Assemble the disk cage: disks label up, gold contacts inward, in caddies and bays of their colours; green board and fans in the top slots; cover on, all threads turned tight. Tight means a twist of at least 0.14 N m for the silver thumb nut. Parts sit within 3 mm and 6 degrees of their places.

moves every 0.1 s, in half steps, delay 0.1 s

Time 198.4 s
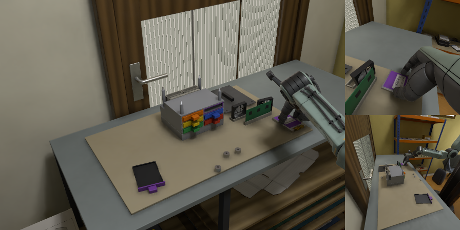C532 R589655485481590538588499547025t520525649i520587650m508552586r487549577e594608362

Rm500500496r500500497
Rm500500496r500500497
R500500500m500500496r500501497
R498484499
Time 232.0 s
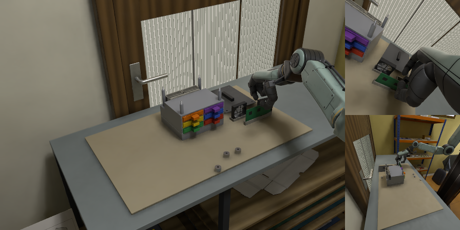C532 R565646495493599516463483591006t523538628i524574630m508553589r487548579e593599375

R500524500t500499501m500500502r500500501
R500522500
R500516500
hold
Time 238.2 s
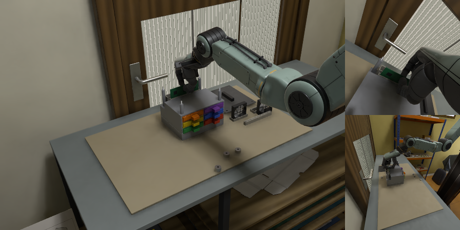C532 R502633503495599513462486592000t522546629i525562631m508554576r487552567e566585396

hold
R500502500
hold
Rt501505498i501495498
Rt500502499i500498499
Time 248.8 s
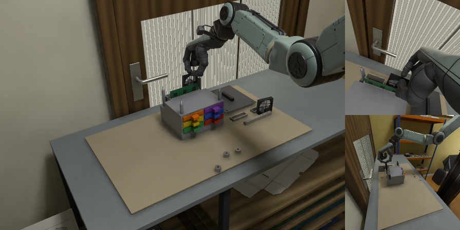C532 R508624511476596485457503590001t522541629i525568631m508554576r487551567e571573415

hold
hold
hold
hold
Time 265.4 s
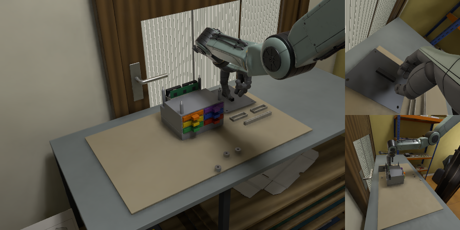C532 R546649523500600500588500547026t520534648i530579650m508579650r487548580e559574429

B517500500
hold
hold
hold
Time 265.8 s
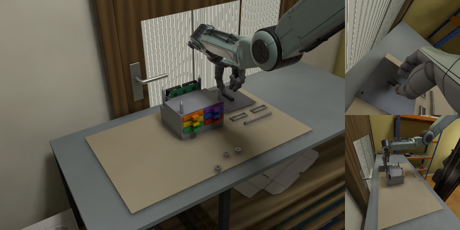C532 R543649532500600500588500547026t520534648i530578650m508579650r487548580e556574438

hold
hold
R499514502
R499526497
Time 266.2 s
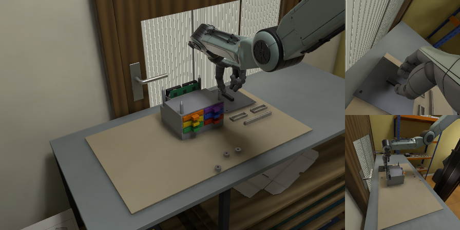C532 R544649531500600500588500547026t520534648i530578650m508579650r487548580e556574437

R499528497
R498524499500498500500
R500516500
hold
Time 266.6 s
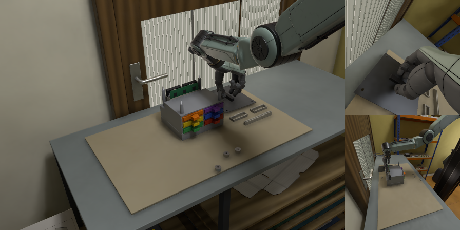C532 R543654531500600500588500547026t520534648i530578650m508579650r487548580e555572439

hold
R501502498t500501500i500499500m500499500
Rt500504500i500496500m500496500
hold
Rt500504500i500495500m500495500
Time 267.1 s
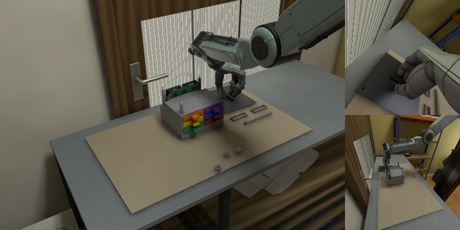C532 R543655531500600500588500548024t519535648i530577650m508578650r487548580e555572439

Rt500504500i500495500m500495500
Rt500504500i500495500
Rt500504500i501500500m500495500
Rt500504500i500501500m500495500
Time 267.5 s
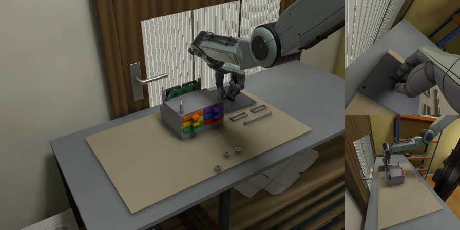C532 R543654531500600500588500548014t519538649i531572650m508572650r487548580e555572439

Rt500505500m500499500
Rt500505500m500501500
Rt500507498i499496499m500496498r500500499
Rt502517494i499490497m499488495r500500497
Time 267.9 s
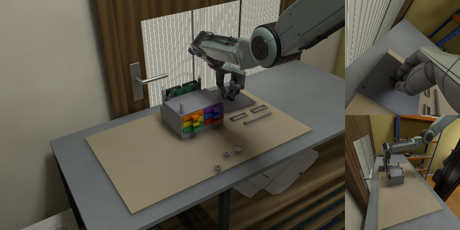C532 R543654531500600500588500548011t520542649i531573650m508571650r487548580e555572439

Rt503528487i498484494m499482491r500500496
Rt504531486i498484494m499482491
Rt503532486i497484494r500500496
hold
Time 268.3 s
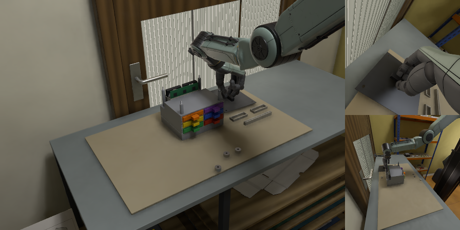C532 R543655531500600500588500548007t520544648i531570649m509569650r487548576e556572439

Rm497483492r500500497
Rt503531486r500501497
hold
R500498500r500501497
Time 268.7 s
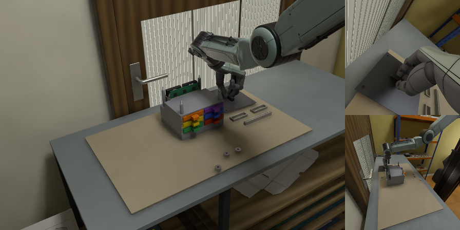C532 R543655531500600500588500547007t520543648i531570649m509569650r487549573e555572439

R500486500
R500468500r500501497
R497448501500496500500
R498436499500488500500
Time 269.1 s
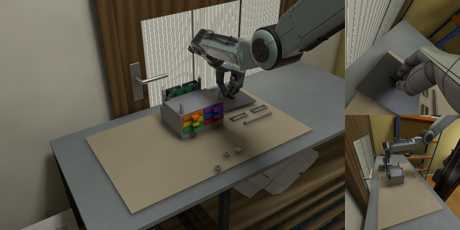C532 R543651531500600500588500547007t520544648i531570650m509569650r487550569e556573438

R494424500500480500500r500501499
R491418496500474500500
R485412494500468500500
R481410488498460499500
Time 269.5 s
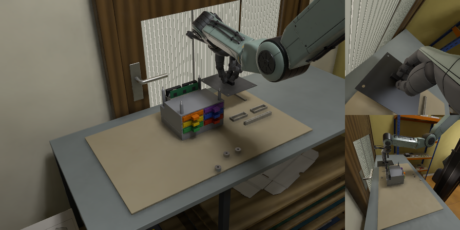C532 R542635530500600500581500559007t520544648i531570650m509569650r487551568e559579432

R474410484498454499500
R466420476500446500500
R455436468500440500500
R446466456500436500500
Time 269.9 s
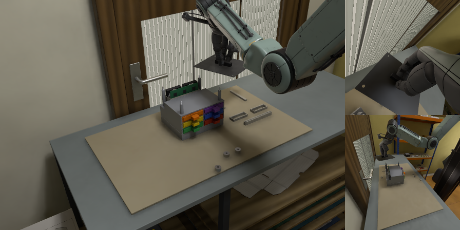C532 R536616527500600500555500583007t520544648i531570650m509569650r487551567e561584426

R443494448500436500500
R439512440500436500500
R436518437499436502500
R440520434497440501500
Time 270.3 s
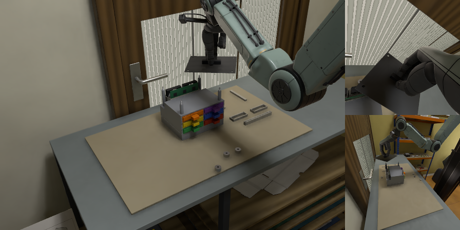C532 R524613516501600500510499600007t520544648i531570650m509569650r487551567e564590416

R446520434497444501500
R450520436499450502500
R455518438499454502500
R466514450497466501500
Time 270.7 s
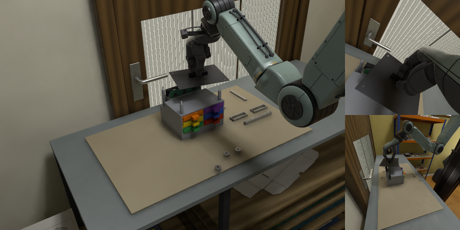C532 R512617501501600501467500594007t520544648i531570650m509569650r487551567e567594408

R477512465497478501500
R488508482499488502500
hold
hold
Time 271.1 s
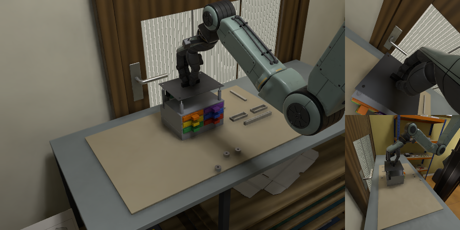C532 R506619493501600500450500586007t520544648i531570650m509569650r487551567e569596404

hold
R501502498499496502500
R504506495501492503500
R503512497
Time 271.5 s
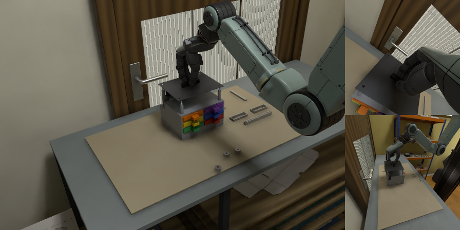C532 R506619493500600500448500586007t520544648i531570650m509569650r487551567e569596404

R501516498
R500516500
R500514500
R500508500
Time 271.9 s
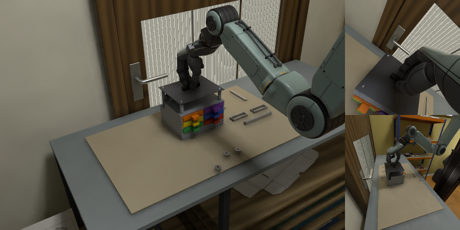C532 R506623493499600501446499584007t520544648i531570650m509569650r487551567e570597402

hold
hold
Rt501516495i499492498m499491496
Rt500499500i500499500m500499500
R500500500i500501500m500501500
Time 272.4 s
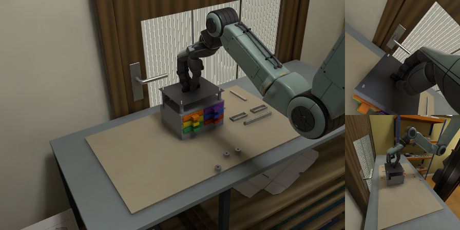C532 R506623493499600501446499584007t520543648i531570650m509569650r487551567e571597402

R500498500
R500486500t500500499i500501500m500501500
R499470502i500501500m500501500
R496462509501510498500t500496500i500505500m500505500r500500501
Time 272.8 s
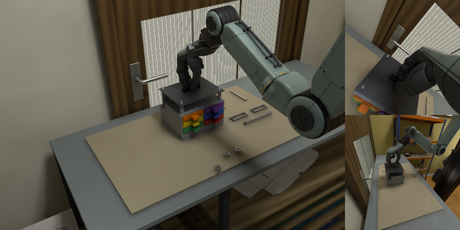C532 R506621493499600501446499584011t520541648i531572650m509571650r487551567e570597402

R495466518500522496500t500493501i500508500m500508500r500498506
R492478531500538494500t499493501i500506500m499507500r500499506
R490490543501550492500r500499506
R488496547499554491500r500499506
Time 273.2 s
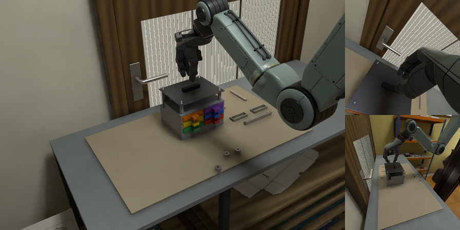C532 R505615498502600501466500594024t520535649i531579650m509578650r487550573e565594407

R489498550500556489500r500499506
R491502550500556489500r500499504
R489506550499554491500
R491508546497552492500r500500501
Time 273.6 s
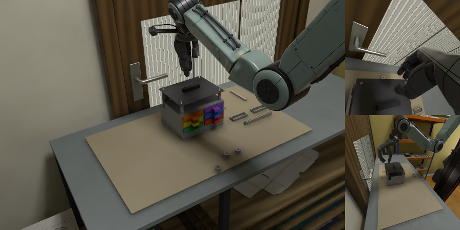C532 R503616509509600497507502600026t519534649i531579650m508579650r487549579e554587416

R492508542497548492500
R492510538498542493500
R494512532498536495500
R496512528497532497500
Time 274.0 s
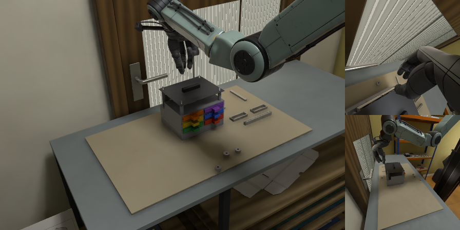C532 R502618517512599490541504591026t519534649i531579650m508579650r487549580e542574427

R498516523497524497500
R498526516499516497500
R499536508500508500500
R499538502
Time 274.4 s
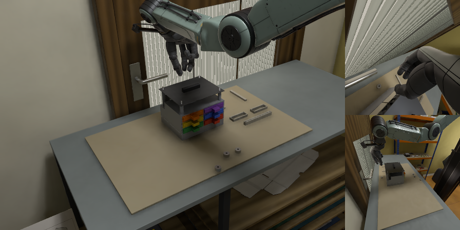C532 R501623522513598486556504583026t519534649i531579650m508579650r487549580e536563436

R501536498
R500532500
R498522499
hold
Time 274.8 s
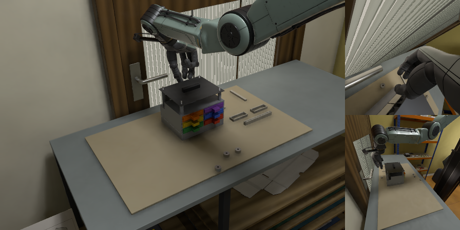C532 R501630522512598486556505583026t519534649i531579650m508579650r487549580e536562436

hold
hold
R502500501
hold
hold
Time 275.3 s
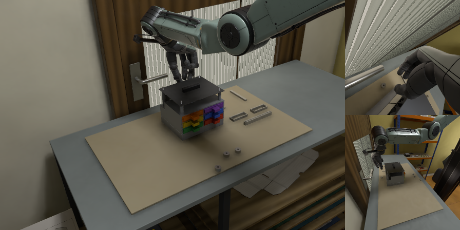C532 R501631521512598487556505583026t519534649i531579650m508579650r487549580e536562436

R502500501
hold
hold
hold
R500506500
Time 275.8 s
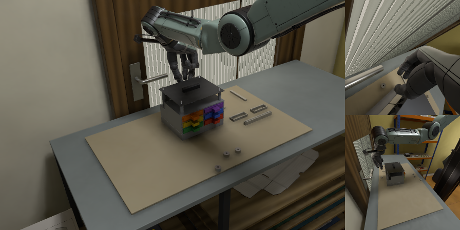C532 R501631522512598487556505583026t519534649i531579650m508579650r487549580e536562436

R500520500e497514501
R500534500e497530501
R500548500e497536501
R499544502e497536501
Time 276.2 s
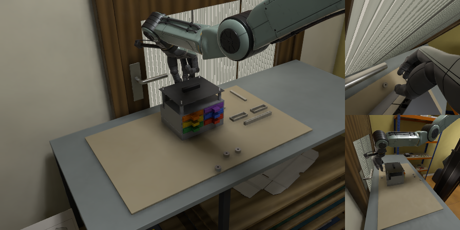C532 R501637522512598487556505583026t519534649i531579650m508579650r487549580e536565436

R500538500e500538500
R500532500e500538500
R501536498e500538500
R500534500e500538500
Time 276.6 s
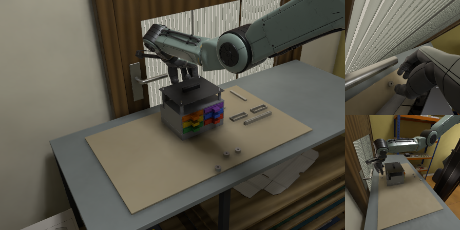C532 R501645522512598486556505583026t519534649i531579650m508579650r487549580e536573437

R500530500e500540500
R500518500e501534498
Re500516500
R500498500
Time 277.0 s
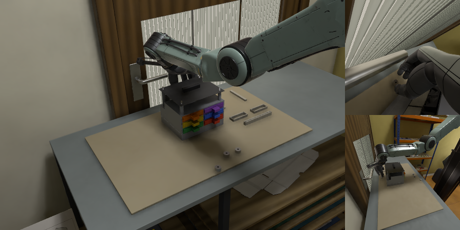C532 R501651522512598486556505583026t519534649i531579650m508579650r487549580e536581436

hold
hold
R500502500
R499512497
R500524496
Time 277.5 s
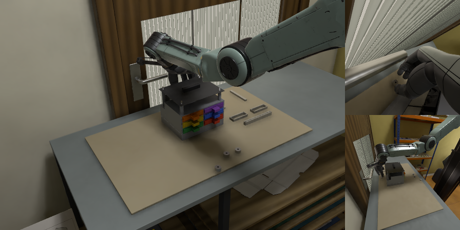C532 R501651522512598487556505583026t519534649i531579650m508579650r487549580e536581436

R500528496500502500500
R500524500
R500514500
hold
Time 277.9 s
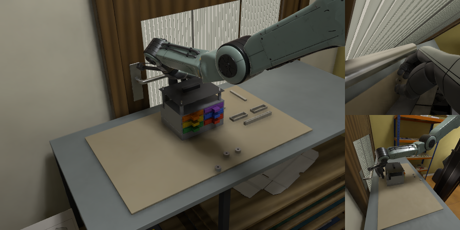C532 R501656521512598486557505582026t519534649i531579650m508579650r487549580e535580437

hold
Rt500504500i500497500m500496500
Rt500505500i500494500m500494500
Rt500505500i500490500
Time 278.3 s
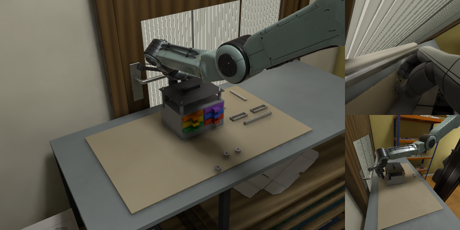C532 R501656521512598487557504582025t519534649i531578650m508578650r487549580e535580437

Rt500505500i500494500m500494500
Rt500505500i500494500m500495500
hold
Rt500504498i499495498m500497498
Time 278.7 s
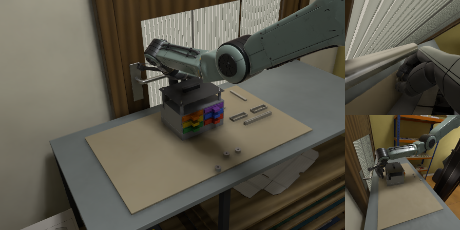C532 R501656521512598487557504582012t519540649i531572651m508571651r487549580e535580437

Rt501512496i498491497m499494497r500500497
Rt502516494i498491496m499493496r500500496
Ri499492497
Ri499491497r500500497
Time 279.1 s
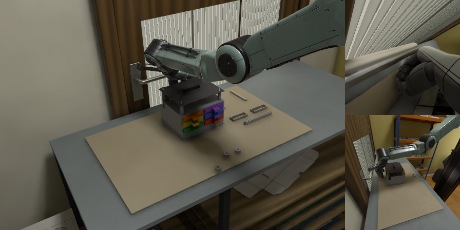C532 R501656521512598487557504582007t519542648i530570650m508569649r487549577e535580437

Rt503515495r500500497
Ri498490497r500500497
R500500500t503516495m500494498r500500497
R500488500t502515495i498489496r500501497e500486500
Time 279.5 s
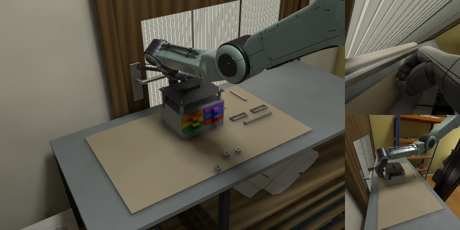C532 R501656521512598487557504582006t519544648i531570650m507568649r487549574e535580437

R500470500t502512497i498491497m500496499r500501497e501470498
R500454500t501504499i499497499r500501497e501462498
R501448498t500498501r500501497e501464496
R501452498t499491503i501505502m501504502r500499507e501462498
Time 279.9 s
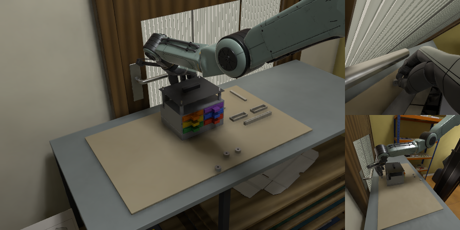C532 R501650521512598487557504582000t520553645i530563648m508564648r487550570e535575437

R500514500r500499507e496486505
Re499526502
Rr500499505
Ri500501500r500499504
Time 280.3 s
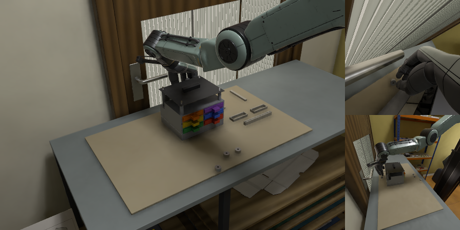C532 R501649521512598486557505582004t519544648i531568650m508568650r487549576e535573437

hold
R503502499t500497500i500503500m500503500
R503508503504504501500t500494500i500506500m500507500
R506514507507506503500t500491500i500509500m500510500
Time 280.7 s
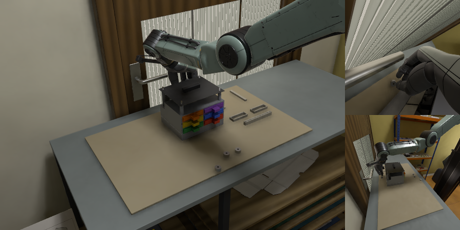C532 R501649521512598487557505582006t519543648i531569650m509568650r487548579e535574437

R506516507508508501500t500492500i500508500
R506514507506508500500
R506508507506504502500
R508506507504502501500
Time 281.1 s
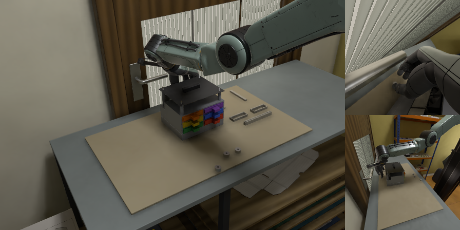C532 R502652523510599491561501579024t519534648i531578650m509578650r487548580e535573437

R509504510
R506500513
R506502511
R506498511
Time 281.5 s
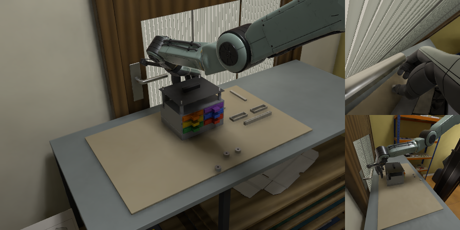C532 R504653525509599492562500579025t519534648i531578650m509578650r487548580e535573438

R505494508
R503488503
R495480492501502498500
R488472482504502495500
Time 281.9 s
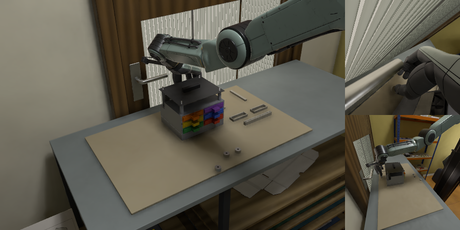C532 R505652527509599492562500579025t519534648i531578650m509578650r487548580e536572439

R481470478505502493500
R483478478502502494500
hold
R499498497
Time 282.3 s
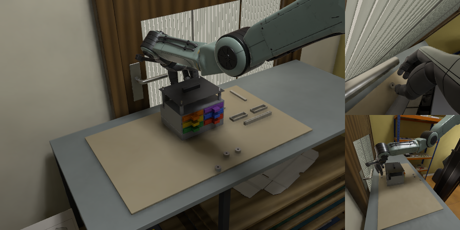C532 R501646522513599495563496578025t519534648i531578650m509578650r487548580e534574436

hold
hold
hold
hold
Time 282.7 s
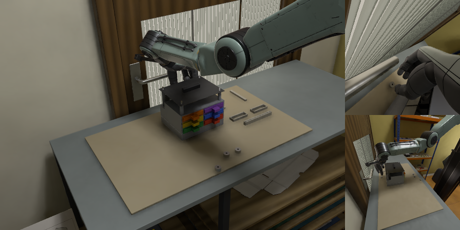C532 R501646522513599495563496577025t519534648i531578650m509578650r487548580e534575435

R498498499
hold
hold
hold
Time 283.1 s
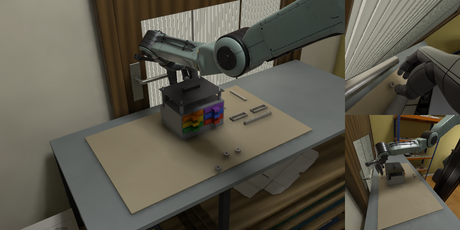C532 R501646522513599495563496577025t519534648i531578650m509578650r487548580e534574435

R500506500e497502501
R500520500e497516501
R500532500e498532499
R500532500e500534500
